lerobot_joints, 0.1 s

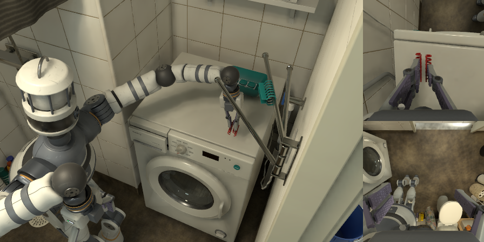R joints 170 38 66 85 -45 -111 45, 345 -220 277, 0 0 -100, 0 -100 0, 120. L joints 129 54 83 57 -83 -95 -82, 513 444 98, 18 -5 -98, -98 -9 -17, 14. Torso joints 402. Camera 713 -452 1071, -30 62 -73, 91 42 -1
{"right_j1.pos": 169.6, "right_j2.pos": 38.1, "right_j3.pos": 65.7, "right_j4.pos": 85.2, "right_j5.pos": -44.6, "right_j6.pos": -110.8, "right_j7.pos": 45.3, "right_grip.pos": 100, "left_j1.pos": 129.2, "left_j2.pos": 54.2, "left_j3.pos": 83.4, "left_j4.pos": 56.8, "left_j5.pos": -82.9, "left_j6.pos": -95.4, "left_j7.pos": -82.3, "left_grip.pos": 12, "t1.pos": 402.0}

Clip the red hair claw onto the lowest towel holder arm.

{"right_j1.pos": 170.0, "right_j2.pos": 38.1, "right_j3.pos": 65.8, "right_j4.pos": 85.1, "right_j5.pos": -44.5, "right_j6.pos": -111.1, "right_j7.pos": 45.3, "right_grip.pos": 100, "left_j1.pos": 132.2, "left_j2.pos": 58.8, "left_j3.pos": 85.7, "left_j4.pos": 77.0, "left_j5.pos": -88.1, "left_j6.pos": -91.3, "left_j7.pos": -65.1, "left_grip.pos": 7, "t1.pos": 400.8}
